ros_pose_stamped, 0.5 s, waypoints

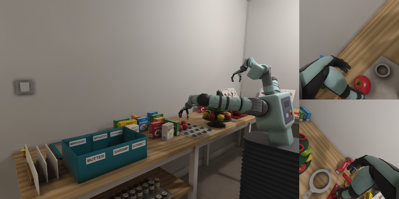R 455 -299 413, 0 0 -100, 100 0 0, 51, tips 12 7 104, 18 71 105, 4 71 105. L 669 213 87, 0 0 -100, -100 0 0, 63, tips 13 -2 105, 18 -77 105, 4 -77 105. Base. Camera -306 1463 479, 75 -64 -15, -65 -76 1
right_pose: {position: {x: 0.4546, y: -0.2992, z: 0.4128}, orientation: {x: 0.706, y: 0.709, z: 0.000, w: 0.001}}
right_gripper: {position: 0.0513}
right_thumb: {thumb_x: 0.0124, thumb_y: 0.0072, thumb_z: 0.1043}
right_index: {index_x: 0.0180, index_y: 0.0713, index_z: 0.1053}
right_middle: {middle_x: 0.0035, middle_y: 0.0709, middle_z: 0.1050}
left_pose: {position: {x: 0.6690, y: 0.2132, z: 0.0866}, orientation: {x: -0.709, y: 0.705, z: 0.000, w: 0.002}}
left_gripper: {position: 0.0628}
left_thumb: {thumb_x: 0.0129, thumb_y: -0.0016, thumb_z: 0.1048}
left_index: {index_x: 0.0181, index_y: -0.0770, index_z: 0.1054}
left_middle: {middle_x: 0.0036, middle_y: -0.0769, middle_z: 0.1055}
base: {forward: 0.0000, left: 0.0000, turn_left: 0.000}

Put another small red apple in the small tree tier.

right_pose: {position: {x: 0.4547, y: -0.2991, z: 0.4129}, orientation: {x: 0.706, y: 0.709, z: 0.000, w: 0.001}}
right_gripper: {position: 0.0515}
right_thumb: {thumb_x: 0.0125, thumb_y: 0.0064, thumb_z: 0.1043}
right_index: {index_x: 0.0179, index_y: 0.0715, index_z: 0.1053}
right_middle: {middle_x: 0.0028, middle_y: 0.0710, middle_z: 0.1049}
left_pose: {position: {x: 0.6694, y: 0.2128, z: 0.0441}, orientation: {x: -0.709, y: 0.705, z: 0.000, w: 0.002}}
left_gripper: {position: 0.0586}
left_thumb: {thumb_x: 0.0129, thumb_y: -0.0036, thumb_z: 0.1048}
left_index: {index_x: 0.0181, index_y: -0.0730, index_z: 0.1054}
left_middle: {middle_x: 0.0036, middle_y: -0.0729, middle_z: 0.1055}
base: {forward: 0.0000, left: -0.0001, turn_left: 0.000}
